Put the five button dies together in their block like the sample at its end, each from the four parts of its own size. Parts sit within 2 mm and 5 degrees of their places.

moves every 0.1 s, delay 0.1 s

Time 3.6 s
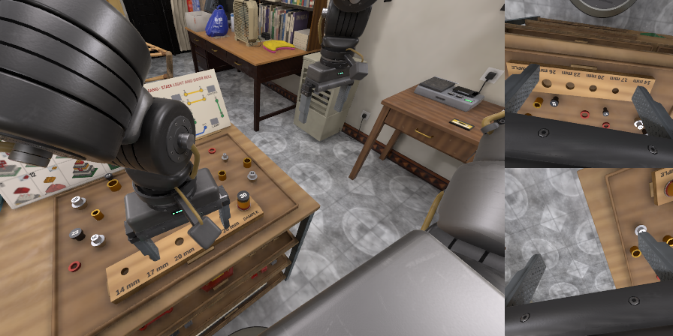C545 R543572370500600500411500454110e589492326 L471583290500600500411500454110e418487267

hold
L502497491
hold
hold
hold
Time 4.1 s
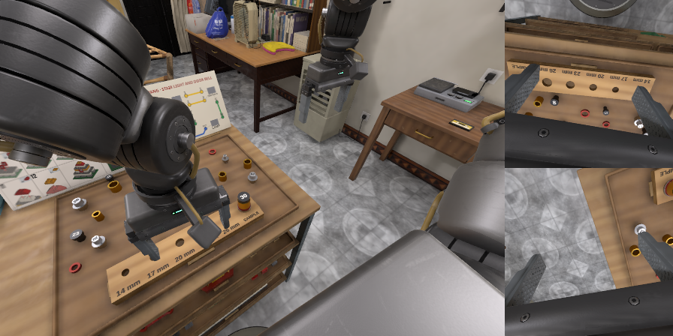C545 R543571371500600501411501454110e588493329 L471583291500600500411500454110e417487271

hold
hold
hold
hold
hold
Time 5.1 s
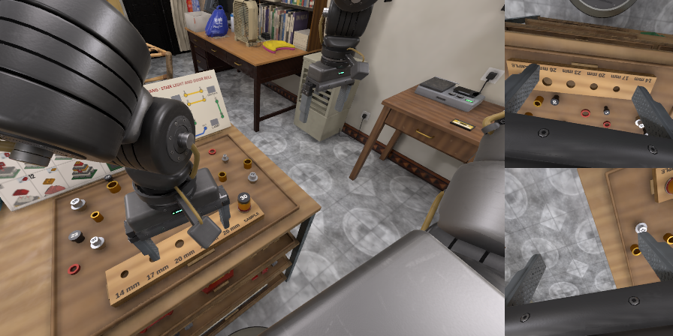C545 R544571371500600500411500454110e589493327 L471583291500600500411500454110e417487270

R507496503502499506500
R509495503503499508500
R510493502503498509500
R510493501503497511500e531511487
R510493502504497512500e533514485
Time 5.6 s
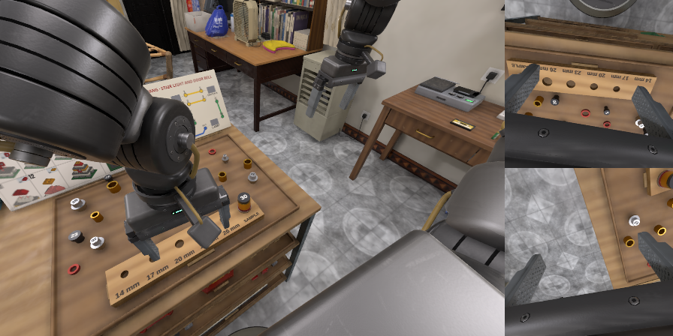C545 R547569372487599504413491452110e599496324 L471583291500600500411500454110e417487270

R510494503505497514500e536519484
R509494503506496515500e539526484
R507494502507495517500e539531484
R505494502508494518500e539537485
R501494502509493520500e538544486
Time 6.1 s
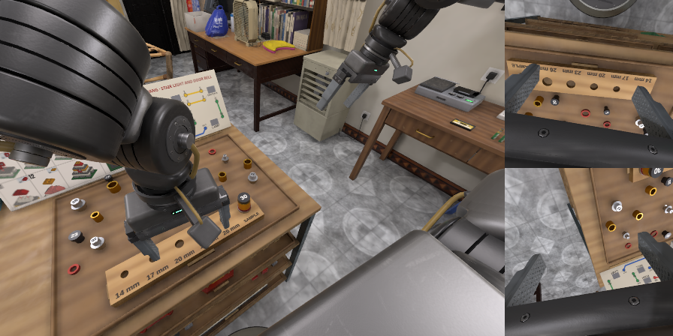C545 R551566373463592512420475445110e615506317 L471583291500600500411500454110e417487270

R498494502510492520500e534549488
R494496502512491521500e530556490
R491498503513490521500e525560493
R487502504515488520500e518562497
R484509504516486517500e509563503
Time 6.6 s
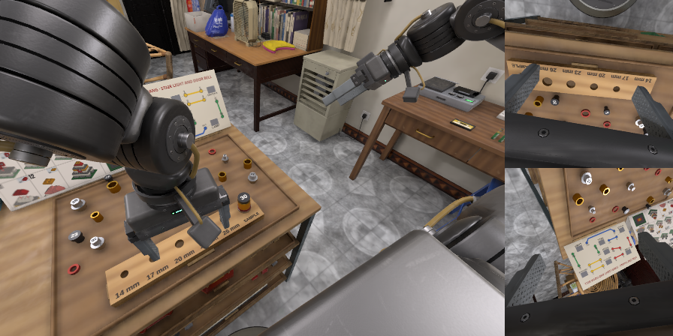C545 R550564374436574519438464430110e631530311 L471583291500600500411500454110e417487270

R480518505517484513500e502560507
R477528505518483508500e495554512
R474535504518482503500e489545516
R471540502519480500500
R466541500520478498500e480532523
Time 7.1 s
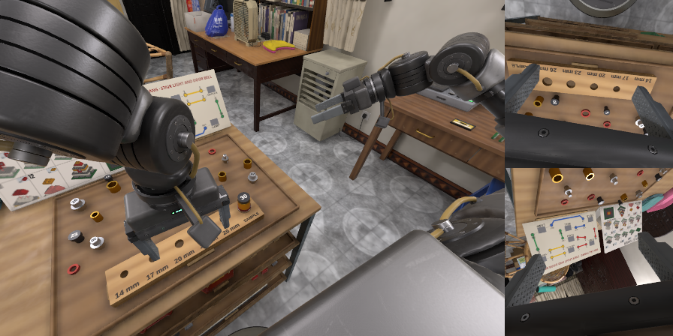C545 R539575376418554516468480407110e631556315 L471583291500600500411500454110e417487270

R461542497521477497500e477529524
R457538494521476496500e474522526
R454536491522474496500e471517528
R451532488524472495500e467512530
R451530486525471495500e465508530
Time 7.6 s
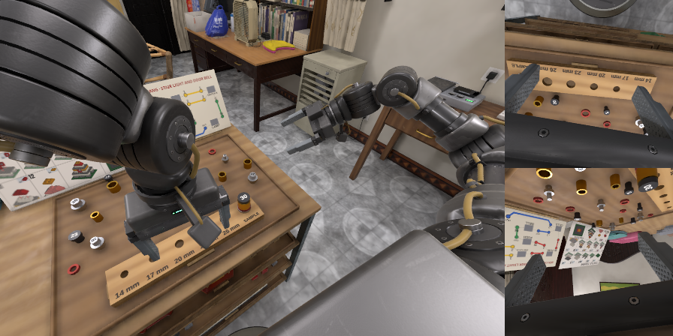C545 R522592375417555503504511401110e620569327 L471583291500600500411500454110e417487270

R452528484526470495500e464501530
R455526484526469494500e463495529
R459522484526469494500e462488529
R463521485527468493500e461486527
R468520486527468492500e461481525
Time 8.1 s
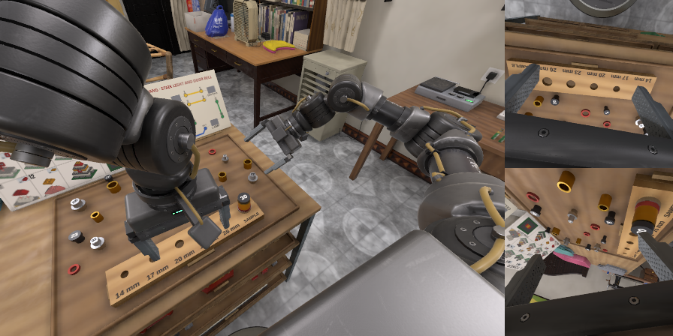C545 R498606367426566487555548432110e603569341 L471583291500600500411500454110e417487270

R475518489527469491500e463477522
R481516493526470491500e465473519
R487514496526470491500e467470517
R492512500524471490500e468468514
R497510504523472489500e470468511
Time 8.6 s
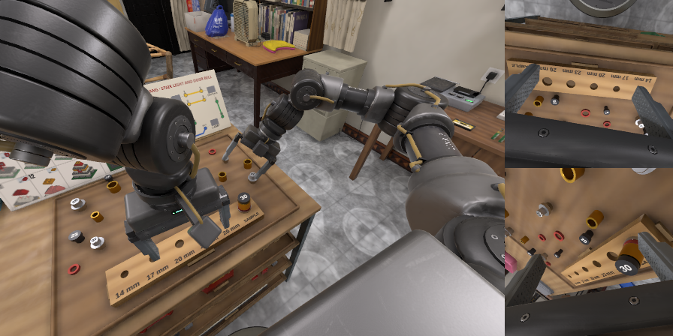C545 R488614364442580485582556486110e586558352 L471583291500600500411500454110e417487270

R501508508522473489500e473467508
R505505511521475489500e477468505
R508502513519478489500e480469503
R510500514517479489500e480469501
R511499515515481489500e482472500
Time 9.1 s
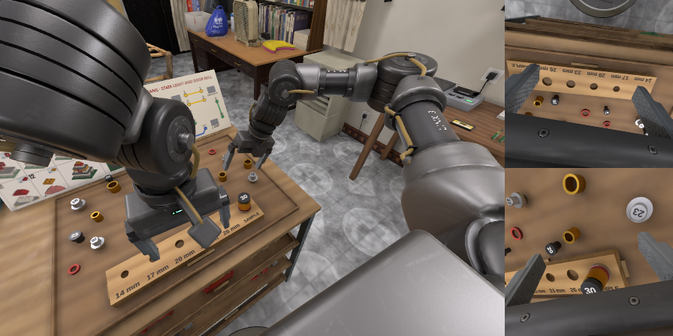C545 R489617367463593495585536539110e573543355 L471583291500600500411500454110e417487270

R511497515514484490500e485473498
R511495515512486490500e487476498
R511495514511488491500e489478497
R511494513509490492500e491482497
R509495511507492494500e493485497
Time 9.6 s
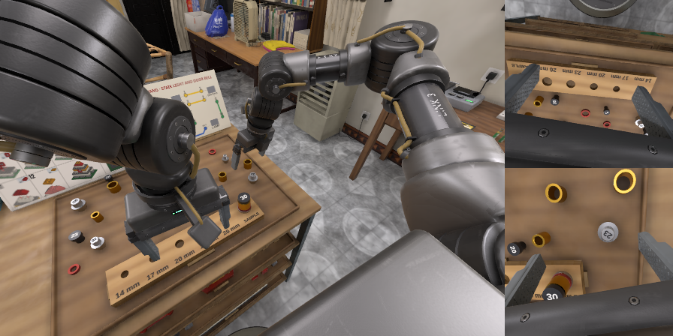C545 R495616374479597508574511566110e566531355 L471583291500600500411500454110e417487270

R507496508505494495500e495489498
R505497505503496497500e496494499
R502498503502498498500e498496499
hold
R500500500
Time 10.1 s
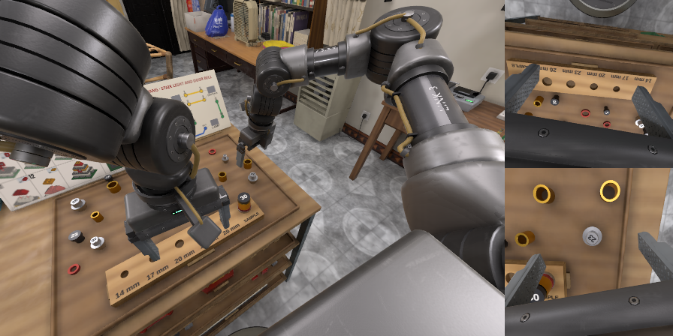C545 R498614378485598514568500573110e564526354 L471583291500600500411500454110e417487270

hold
hold
R500504500 L497502506500497500500
R500510500 L494504514499492499500
R500520500 L488509528498483498500
R499528500500500500487 L483513539497476498486
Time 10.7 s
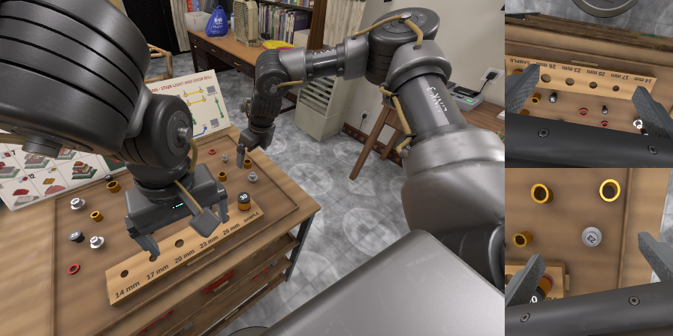C545 R498615378485598514568500573110e564527354 L470584293500600500413500451110e416488271

R500533500 L478517549496469497500
R500532500500500500475 L477519552496466496475
R500525500 L476520553497462495500
R500517500 L476521553498461495487
L476522554499459495500
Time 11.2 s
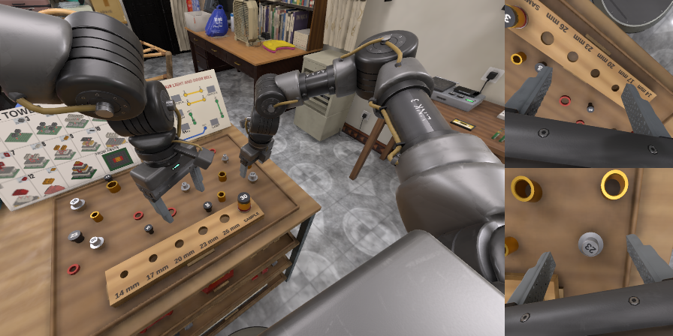C545 R498630378485598514568500573085e562536356 L460592317509600495452500412076e410500278

L477523554499458495486
L477525555500458494500
L477527554501458494486
R500500500 L477529553502458494500
L478531552503458494487
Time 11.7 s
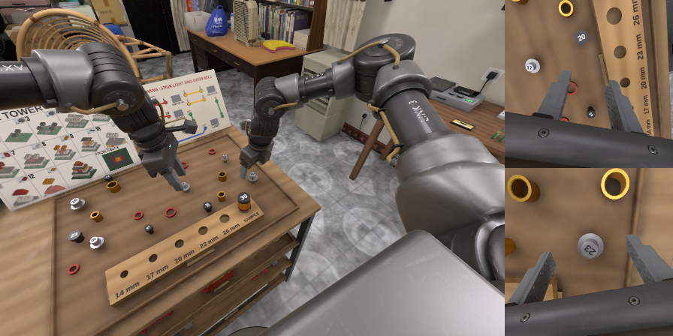C545 R498631378485598514568500573085e562537356 L449604342519598503518499402042e406517286

L479535550504460495500
L480539548504461495500
L484543540504464496500
L487544532504468497500
L493536520504476498500
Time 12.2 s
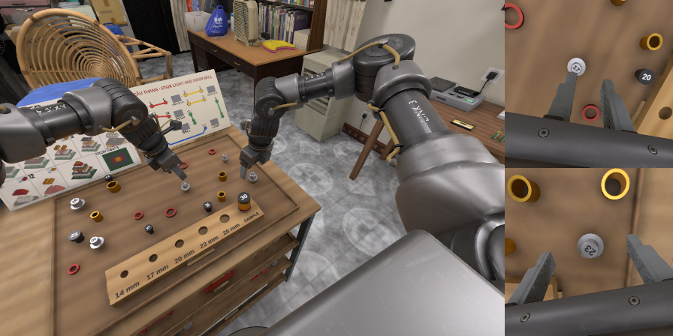C545 R498631378485598514568500573085e562537356 L440622364520596519572499431029e407537292

L496524510503485499500
L500512503502493499500
hold
L501500500501499500500
hold
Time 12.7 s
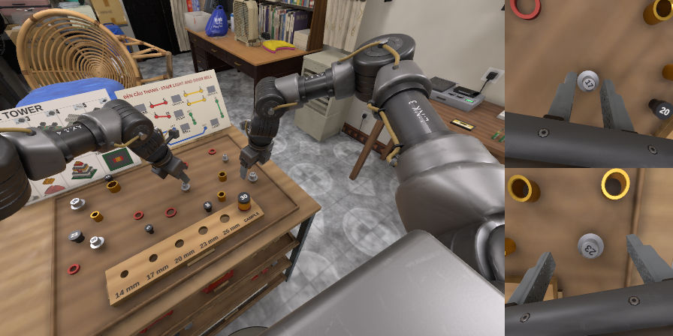C545 R498631378485598514568500573085e562537356 L439631368517595526584500446029e407547294

hold
hold
R501504499500500500460 L500505499
R501509499500500500460 L500510497
R502514499500500500460 L500515497
R501516499500500500460 L500515498
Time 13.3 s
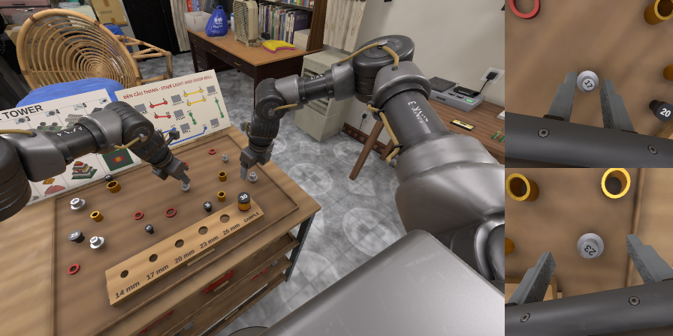C545 R498632378485598514568500573083e562538356 L439632368517595526584500446029e406548294

R500514499500500500467 L501514499
R500512499 L501511500
R500508500 L500508500
Re499499500
R499501500 L500502500
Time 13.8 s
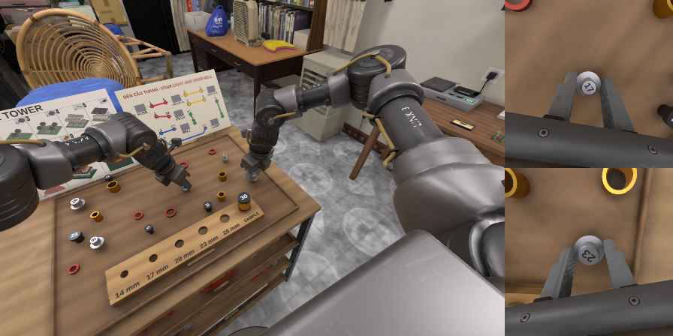C545 R498639378485598514568500573035e562542357 L439638367517595526584500446029e407552294

hold
hold
hold
L500499500500500500471
hold
hold
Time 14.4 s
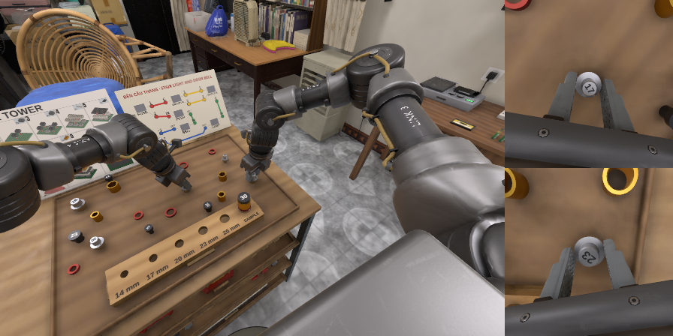C545 R498639378485598514568500573035e561541357 L439639367517595526584500446029e407552294

hold
L500499499
L500495498
L500489495
L498484483
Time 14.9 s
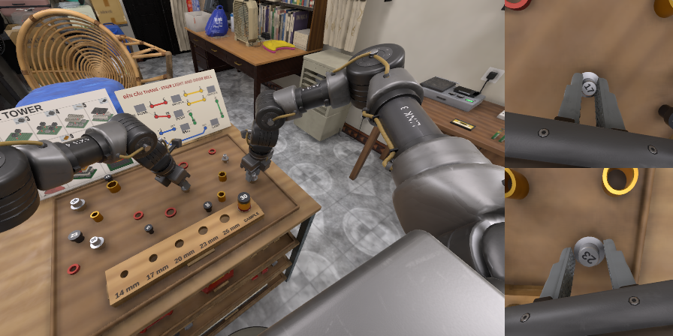C545 R498639378485598514568500573035e561541357 L439638367517595526584500446016e406552294

L496483468
L494484454
L494487446
L494491443e460487476
L494493443
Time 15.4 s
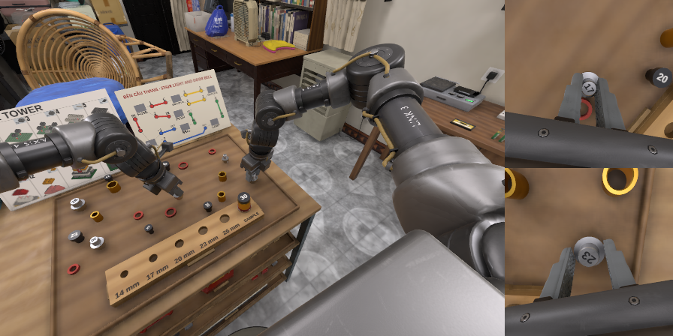C545 R498639378485598514568500573035e561541357 L437631352517595527584500446016e391546286

R501500500 L494494443
L494496443
L493497442
L494498443
L494500446
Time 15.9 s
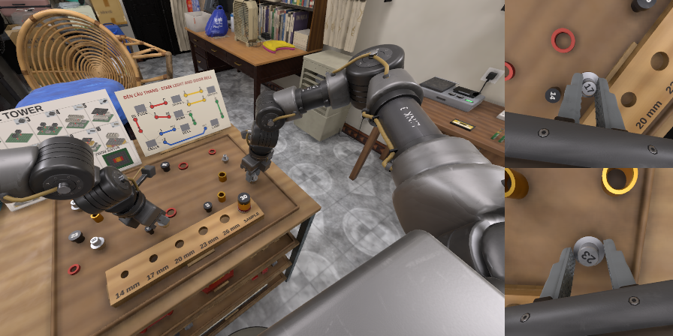C545 R498639378485598514568500573035e561542357 L434629325517595527584500446016e374542275

L495502453
L497504466
L499506480
L499505491
Le501497500
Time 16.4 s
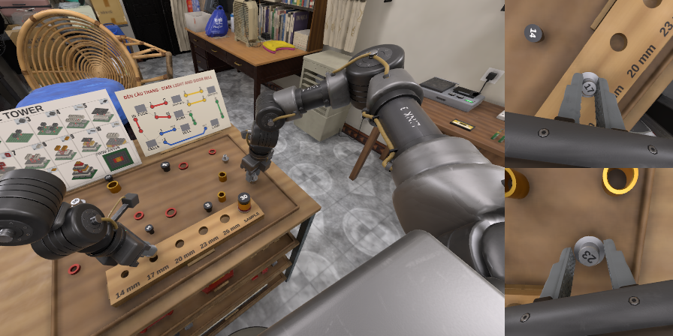C545 R498639378485598514568500573035e561542357 L432630307517595527584500446016e366543267

hold
hold
hold
L500502500
L501504500
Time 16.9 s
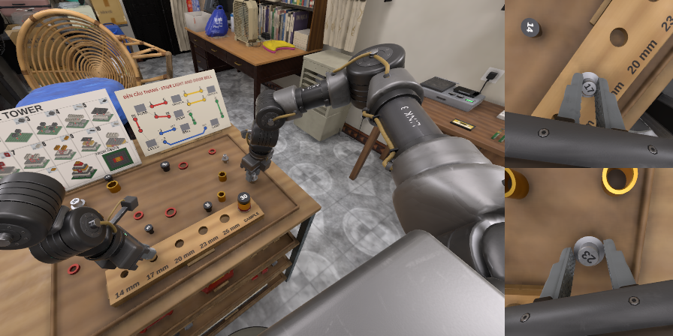C545 R498639378485598514568500573035e561541357 L431630305517595526584500446016e366542267

L501506499
L500506499
L500508500
L500509500
L500508500
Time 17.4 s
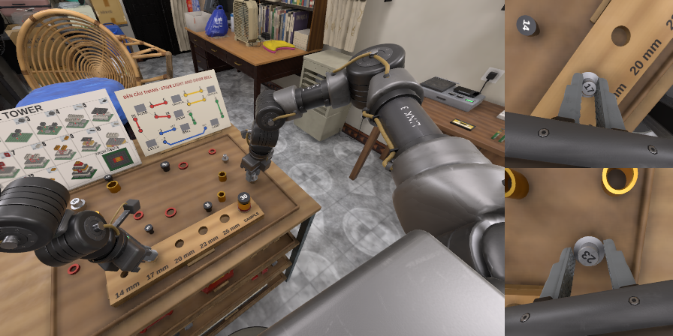C545 R498639378485598514568500573035e561541357 L432634305517595526584500446016e366544267

L500506500
hold
hold
L500501499
hold
hold
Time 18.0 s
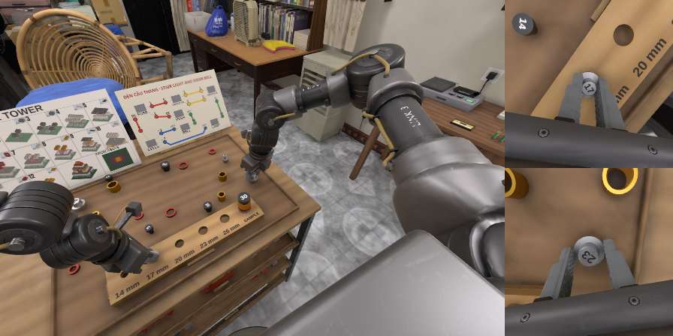C545 R498639378485598514568500573035e561541357 L431636305517595527584500446016e366547267

L500500500
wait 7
R500500500500500500465 L500500500500500500511
hold
hold
hold
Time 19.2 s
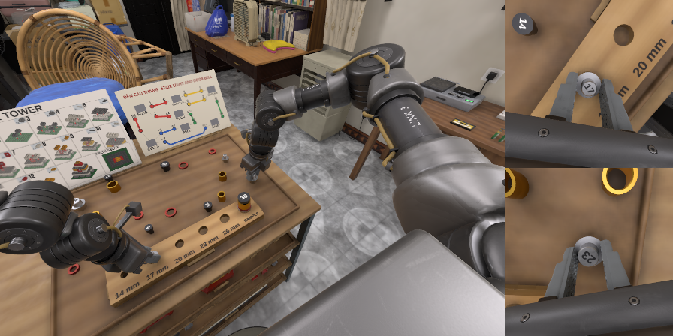C545 R498639378485598514568500573023e561541357 L431636305517595526584500446027e366547267

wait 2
R500498500 L500498500
R499494499500499500500 L500494499
R496488495500497500500 L499487500
R488483482500493500500 L495475500499497500500
R480483469500489500500 L487468502499493501505
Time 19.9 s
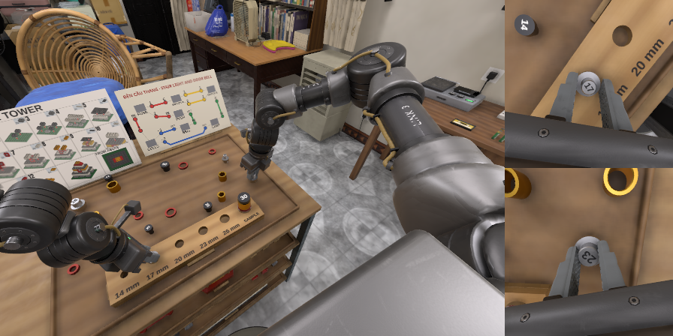C545 R498638378485598514568500574022e561540357 L432634305517595526584500446027e366545267

R472484459500485500500 L472469507498488501500
R468487454500483500500 L457479510497485502500
R466490452500482500500 L447492513497483501500
R466493451500481500500e467492498 L443502514497482501500
R466494450499481500500e462492496 L442510514496481501500
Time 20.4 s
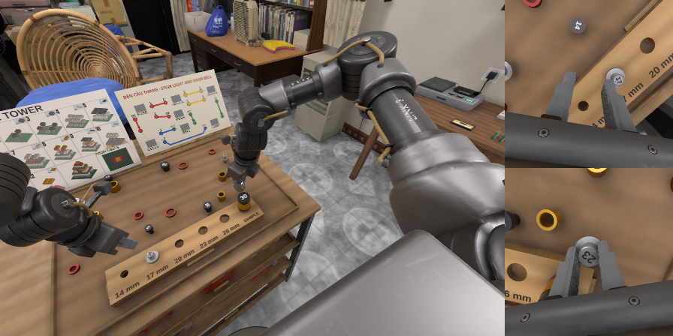C545 R487631362482598511551500586022e552536357 L420622308511596526592500460032e362536260

R467495451499481500500e462493495 L445513514496482501500
R467496451499482500500e461496494 L450516512497484501500
R468498452500482501500e458496491 L456517511498487501500
R469499455500484500500e458498490 L468516507498490501500
R472501460500486500500e462501490 L480511505499494501500
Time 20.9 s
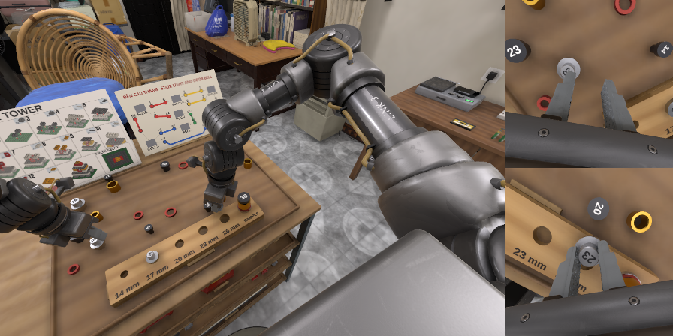C545 R469629336480598504520500598022e533533354 L392629315503598522599499490032e357540254

R481503471500491500500e473505493 L492506502
R490505484500495501500e485505496
R497504494
hold
hold
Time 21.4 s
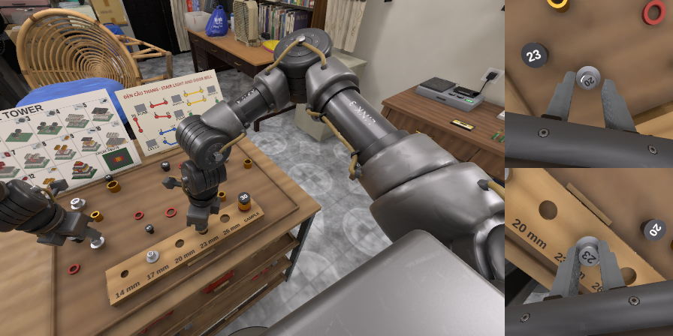C545 R461631324479598501505500600022e522534351 L387632317501598521600500495032e357542254

hold
hold
R501501499 L501504499
R501504499 L501508499
R501506499 L500512499
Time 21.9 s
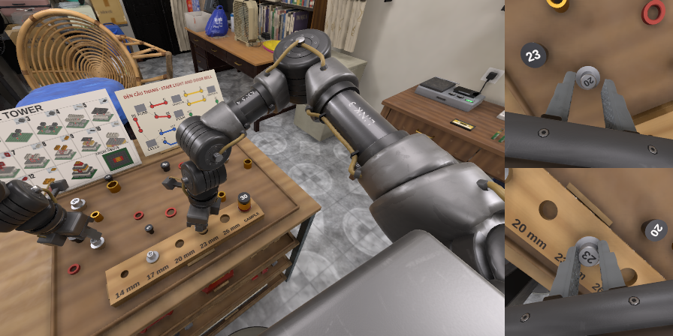C545 R461631324479598501505500600022e522535351 L387632316501598521600500495032e357542254

R500506500 L500513500
R500507501 L500512500
R500508500 L501510500
R501507500 L500506500
R500506499 L500504500
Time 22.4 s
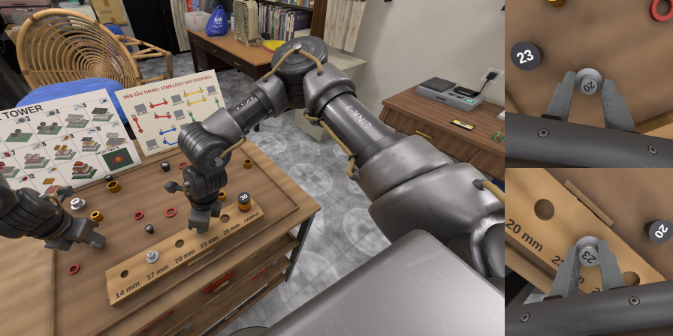C545 R461635324479598501505500600022e521537352 L387638316501598521600500495032e357546254

R500503500
hold
hold
R500501500500500500511 L500500500500500500468
hold
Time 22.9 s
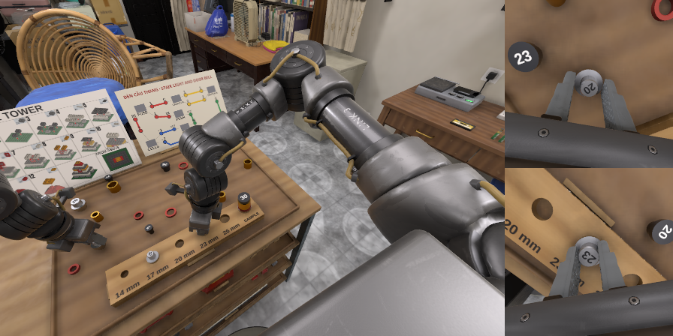C545 R461636324479598501505500600022e521539352 L387639316501598521600500495032e357547255

hold
hold
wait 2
R500497500 L500498500
R500491500 L501494500e500492499
R500479503500501500500 L507488500500502500500
